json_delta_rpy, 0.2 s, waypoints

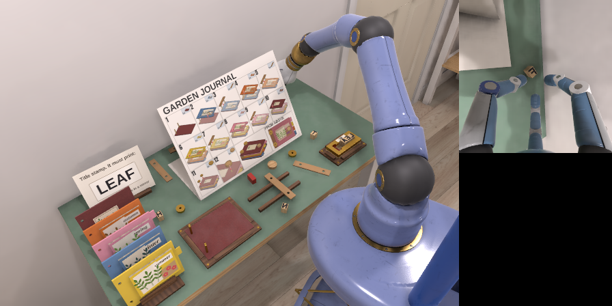R 602 -380 55, 56 12 -82, 58 -76 28, 35, tips 0 -26 147, 22 13 147, -22 13 147. Base. Camera 44 602 908, 43 -55 -72, -83 -55 -8

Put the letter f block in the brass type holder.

{"arm": {"position": {"x": 7.1, "y": 12.3, "z": -10.3}, "rotation": {"roll": 0.2, "pitch": -0.4, "yaw": 2.6}, "thumb": {"thumb_x": 0.0, "thumb_y": -0.1, "thumb_z": 0.0}, "index": {"index_x": 0.3, "index_y": 0.3, "index_z": -0.1}, "middle": {"middle_x": -0.1, "middle_y": 0.0, "middle_z": 0.1}}, "base": {"forward": 0.1, "left": 0.3, "turn_left": 0.0}}
